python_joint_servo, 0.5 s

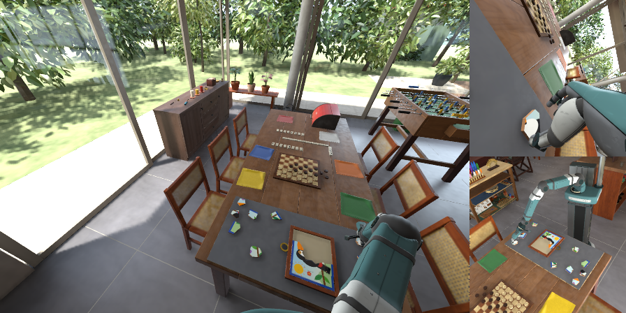R joints 41 78 71 -14 -31, 583 -456 820, -5 -37 -93, 96 -28 6, 44, tips 15 6 125, 15 87 126, 6 43 74. Torso joints 778. Base. Camera 26 183 1744, 79 9 -61, 11 -99 0
arm.servo_j([0.710, 1.359, 1.240, -0.243, -0.546])
arm.gripper.move(0.044)
arm.move_thumb(0.015, 0.006, 0.125)
arm.move_index(0.015, 0.087, 0.126)
arm.move_middle(0.006, 0.043, 0.074)
torso.move(0.778)
base.move(0.000, 0.000, 0.000)

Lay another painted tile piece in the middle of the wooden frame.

arm.servo_j([0.701, 1.349, 1.257, -0.252, -0.678])
